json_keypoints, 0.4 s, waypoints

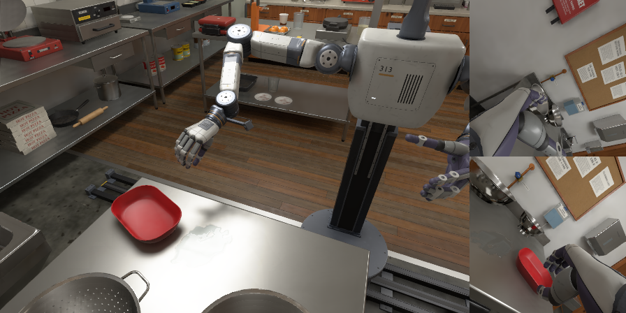R 550 -522 128, 49 -26 -83, 86 -1 51, 36, tips 15 22 124, 21 73 126, 4 72 125, -12 73 121, -27 75 109. L 573 34 319, 37 -92 11, -92 -35 20, 96, tips 15 12 123, 21 -106 124, 4 -106 125, -13 -107 122, -28 -104 102. Camera 1129 -113 668, -73 -33 -60, -41 91 -2
{"right": {"points": [491.6, -491.5, 227.8, 526.3, -521.9, 113.6, 574.4, -522.5, 142.1], "thumb": [15.1, 21.6, 124.5], "index": [21.2, 72.6, 125.8], "middle": [3.7, 72.4, 125.3], "ring": [-12.0, 73.0, 121.3], "little": [-27.2, 74.9, 108.8]}, "left": {"points": [528.4, 144.3, 305.8, 520.0, 13.6, 330.4, 626.2, 53.8, 306.9], "thumb": [15.0, 12.0, 123.1], "index": [21.1, -105.6, 124.2], "middle": [4.0, -106.2, 125.3], "ring": [-12.6, -106.9, 121.5], "little": [-28.1, -104.4, 102.2]}}

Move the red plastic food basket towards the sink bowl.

{"done": true}
